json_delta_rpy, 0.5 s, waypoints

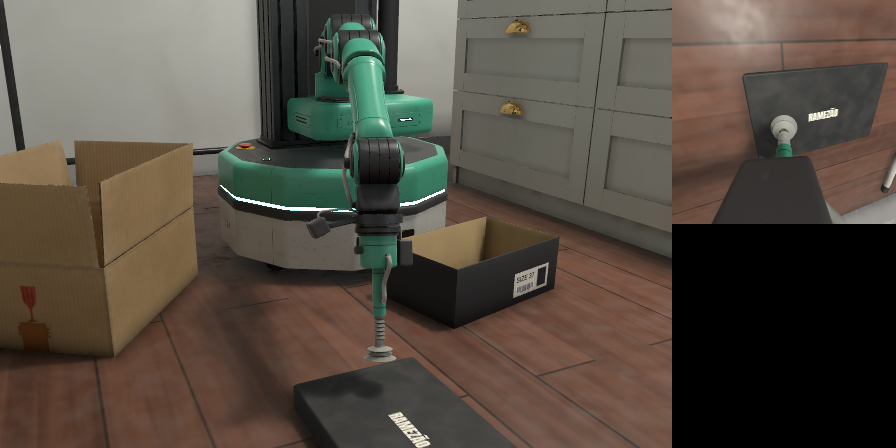R 694 -238 79, 26 -10 -96, 97 1 26, 40. Camera 1374 -609 508, -87 39 -29, 41 91 0

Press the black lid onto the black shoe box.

{"arm": {"position": {"x": -1.0, "y": 0.5, "z": -28.0}, "grip": 0.00}}
